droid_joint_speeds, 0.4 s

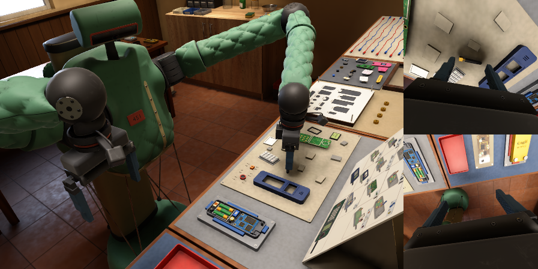R joints -1 117 21 122 -57 91 -142, 529 -439 260, 0 0 -100, 0 -100 0, 110. L joints 112 37 -109 114 -76 79 -89, 685 82 41, 0 0 -100, 32 -95 0, 70. Torso joints 492. Camera 954 -671 659, -53 65 -54, 81 57 -11

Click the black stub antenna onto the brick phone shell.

[0.00, 0.00, 0.00, 0.00, 0.00, 0.00, 0.00, 0.00, -0.05, 0.00, -0.02, 0.01, -0.06, -0.04, 0.01, 0.36, 0.000]
